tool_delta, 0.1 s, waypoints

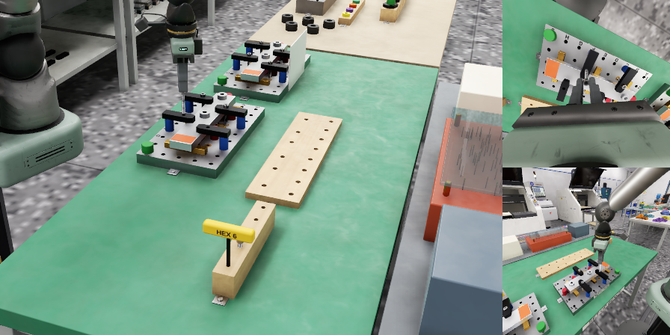R -141 579 1381, 0 100 0, -16 0 99, 11. Base. Camera 1547, 1 50 87, 100 -3 0

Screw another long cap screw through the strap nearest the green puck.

R500500506500500500489 B500500500
